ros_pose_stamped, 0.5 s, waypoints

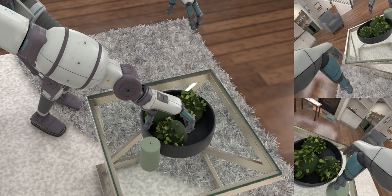R 820 -351 747, 6 4 -100, 91 42 8, 115, tips 21 -10 153, 31 125 154, 6 126 154. L 651 166 795, 0 0 -100, -95 30 0, 119, tips 22 14 152, 30 -130 154, 6 -130 154. Camera 1083 -1089 1692, -29 63 -72, 90 44 2
right_pose: {position: {x: 0.8198, y: -0.3512, z: 0.7466}, orientation: {x: 0.539, y: 0.841, z: 0.035, w: 0.016}}
right_gripper: {position: 0.1147}
right_thumb: {thumb_x: 0.0212, thumb_y: -0.0095, thumb_z: 0.1531}
right_index: {index_x: 0.0305, index_y: 0.1255, index_z: 0.1541}
right_middle: {middle_x: 0.0055, middle_y: 0.1257, middle_z: 0.1544}
left_pose: {position: {x: 0.6510, y: 0.1660, z: 0.7950}, orientation: {x: -0.590, y: 0.807, z: 0.001, w: 0.001}}
left_gripper: {position: 0.1190}
left_thumb: {thumb_x: 0.0215, thumb_y: 0.0136, thumb_z: 0.1519}
left_index: {index_x: 0.0299, index_y: -0.1297, index_z: 0.1536}
left_middle: {middle_x: 0.0058, middle_y: -0.1302, middle_z: 0.1545}

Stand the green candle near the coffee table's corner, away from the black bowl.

right_pose: {position: {x: 0.7937, y: -0.4018, z: 0.7406}, orientation: {x: 0.637, y: 0.771, z: 0.001, w: 0.000}}
right_gripper: {position: 0.1138}
right_thumb: {thumb_x: 0.0213, thumb_y: -0.0092, thumb_z: 0.1530}
right_middle: {middle_x: 0.0055, middle_y: 0.1255, middle_z: 0.1544}
left_pose: {position: {x: 0.6511, y: 0.1662, z: 0.7947}, orientation: {x: -0.592, y: 0.806, z: 0.001, w: -0.001}}
